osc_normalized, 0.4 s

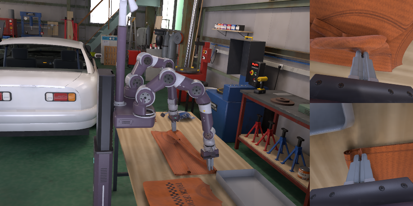R 460 -278 852, 16 0 -99, -99 0 -16, 5. L 390 238 896, 13 0 -99, -1 100 0, 4. Base. Camera -268 -1684 1654, 24 93 -27, 97 -23 7

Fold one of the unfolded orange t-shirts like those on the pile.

[0.076, -0.001, 0.053, 0.001, 0.037, 0.001, 1.00, 0.304, -0.003, 0.293, 0.000, -0.103, -0.005, 0.98, 0.000, 0.000, 0.000]
